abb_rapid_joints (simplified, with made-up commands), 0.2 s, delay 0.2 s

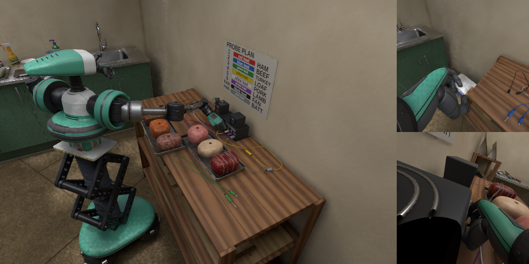R joints 80 57 -93 57 43 -94 143, 493 -644 21, 13 -39 -91, -66 -72 21, 0, tips 16 37 106, 18 58 108, 6 46 62, -10 43 55, -22 42 50. L joints 77 72 -56 116 72 -63 78, 537 211 244, 17 -57 -81, -94 -33 4, 11, tips 17 -28 106, 17 -66 108, 6 -44 74, -10 -40 66, -21 -39 60. Torso joints 265. Base. Camera -752 -974 905, 76 31 -57, 37 -93 0
T_ROB_R: MoveAbsJ [80.1,57.4,-93.3,56.5,43.2,-94.1,142.9], v10, fine, tool0;
T_ROB_R: g_MoveTo 0.0;
T_ROB_R: Set_thumb [16.0,36.9,105.6];
T_ROB_R: Set_index [18.3,57.6,108.0];
T_ROB_R: Set_middle [6.3,45.6,62.0];
T_ROB_R: Set_ring [-10.0,43.3,55.3];
T_ROB_R: Set_little [-22.4,41.5,50.4];
T_ROB_L: MoveAbsJ [76.8,71.6,-56.1,116.3,72.2,-62.6,77.7], v10, fine, tool0;
T_ROB_L: g_MoveTo 11.4;
T_ROB_L: Set_thumb [17.0,-28.4,106.0];
T_ROB_L: Set_index [17.3,-66.2,107.9];
T_ROB_L: Set_middle [6.5,-43.5,74.3];
T_ROB_L: Set_ring [-9.7,-40.2,65.7];
T_ROB_L: Set_little [-21.5,-38.8,59.8];
Set_torso [264.6];
Set_base [0.0,0.0,0.0];

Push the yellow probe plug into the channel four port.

T_ROB_R: MoveAbsJ [80.1,57.3,-93.3,56.3,43.3,-93.6,142.6], v20, fine, tool0;
T_ROB_R: Set_thumb [21.3,59.3,89.5];
T_ROB_R: Set_index [24.4,34.5,90.7];
T_ROB_R: Set_middle [6.4,45.6,62.1];
T_ROB_R: Set_ring [-10.4,43.7,55.5];
T_ROB_R: Set_little [-22.1,41.5,50.5];
T_ROB_L: MoveAbsJ [76.8,71.2,-56.2,116.1,72.0,-62.7,77.7], v10, fine, tool0;
T_ROB_L: Set_thumb [16.5,-28.1,105.9];
T_ROB_L: Set_index [17.2,-65.6,107.8];
T_ROB_L: Set_middle [5.7,-43.4,73.9];
T_ROB_L: Set_ring [-9.7,-40.2,65.5];
T_ROB_L: Set_little [-21.1,-39.3,59.4];
Set_base [0.0,-0.1,0.0];
